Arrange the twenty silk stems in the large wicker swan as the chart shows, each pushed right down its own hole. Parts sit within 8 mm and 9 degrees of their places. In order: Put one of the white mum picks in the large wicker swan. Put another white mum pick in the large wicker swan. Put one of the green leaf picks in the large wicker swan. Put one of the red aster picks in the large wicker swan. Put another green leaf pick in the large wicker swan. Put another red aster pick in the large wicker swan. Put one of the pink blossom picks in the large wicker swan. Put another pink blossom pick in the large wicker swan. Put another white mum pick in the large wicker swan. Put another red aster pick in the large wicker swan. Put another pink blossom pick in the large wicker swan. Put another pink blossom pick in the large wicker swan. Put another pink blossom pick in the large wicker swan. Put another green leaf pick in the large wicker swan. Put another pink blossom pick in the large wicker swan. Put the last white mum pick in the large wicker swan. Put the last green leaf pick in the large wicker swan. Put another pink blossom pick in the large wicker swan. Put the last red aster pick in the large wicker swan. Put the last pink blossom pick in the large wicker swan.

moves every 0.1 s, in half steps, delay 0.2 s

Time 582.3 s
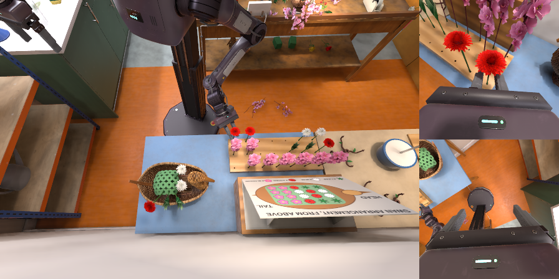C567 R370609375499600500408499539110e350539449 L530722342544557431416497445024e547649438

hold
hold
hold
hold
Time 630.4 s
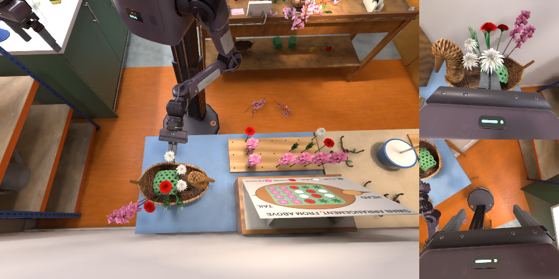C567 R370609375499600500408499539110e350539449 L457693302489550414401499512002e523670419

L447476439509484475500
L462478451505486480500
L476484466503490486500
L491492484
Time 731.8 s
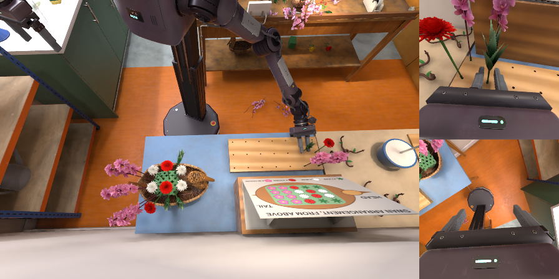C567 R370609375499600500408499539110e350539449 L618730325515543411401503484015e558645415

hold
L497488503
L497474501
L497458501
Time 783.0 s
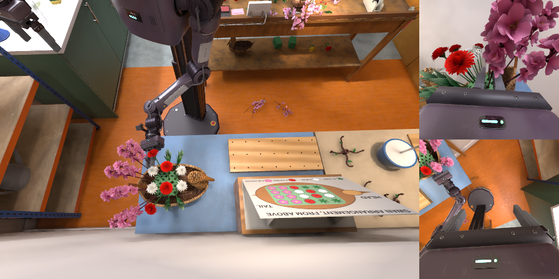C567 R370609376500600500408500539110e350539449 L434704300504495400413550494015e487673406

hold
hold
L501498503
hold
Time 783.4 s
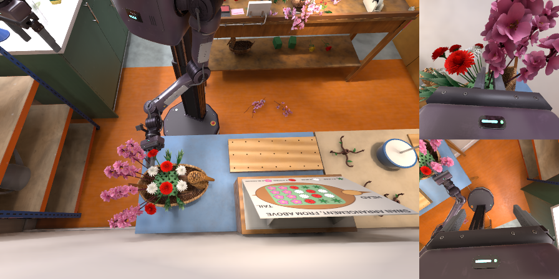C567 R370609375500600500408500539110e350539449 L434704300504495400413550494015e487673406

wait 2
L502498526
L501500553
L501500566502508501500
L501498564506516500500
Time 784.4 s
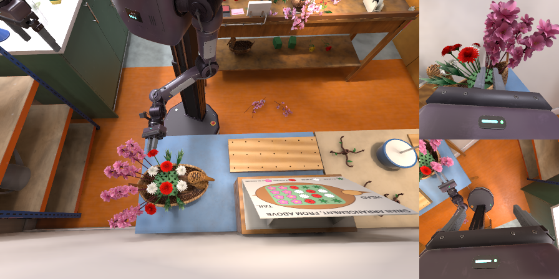C567 R369609376500600500408500539110e350539449 L433703316493500400413549506015e499674415

L500484572492482499540
L497496558490476499540
L496502541492480499540e433494536
L498504525494486500539e447492530
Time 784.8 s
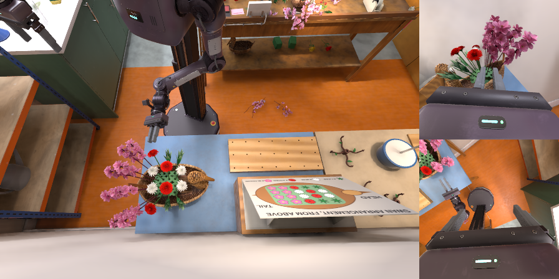C567 R370609375499600500408499539110e350539449 L433700330492499400413549506016e503673423

L502504511498492499500
hold
hold
hold
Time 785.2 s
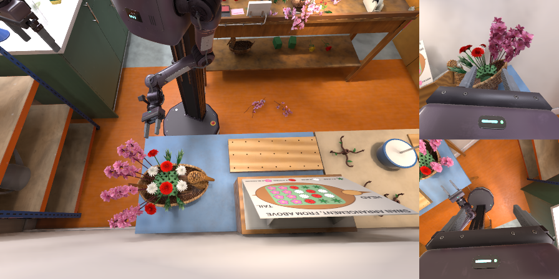C567 R369610376500600500408500539110e350539449 L432701336504495400414550494064e492672429

hold
hold
hold
hold
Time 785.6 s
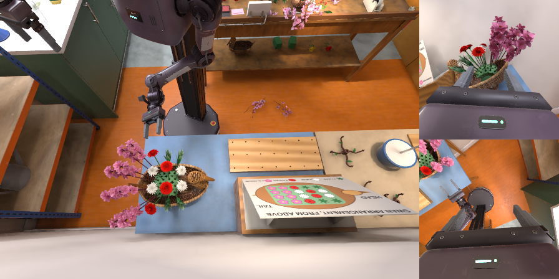C567 R370609376500600500408499539110e350539449 L433701336504495400414550494070e492672429

hold
hold
hold
hold
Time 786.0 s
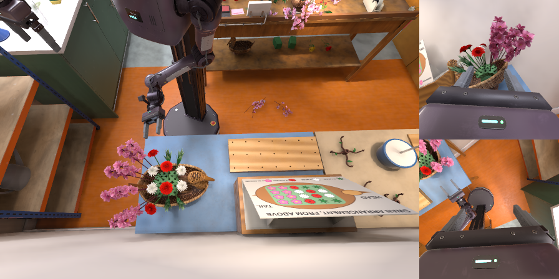C567 R369609376500600500408500539110e350539449 L432701336504495400414550494070e492672429

hold
hold
hold
hold
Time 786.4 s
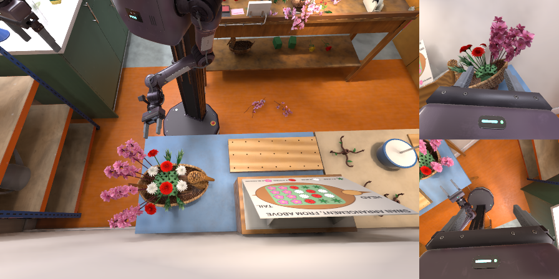C567 R369609376500600500408500539110e350539449 L432701336504495400414550494070e492672429

done
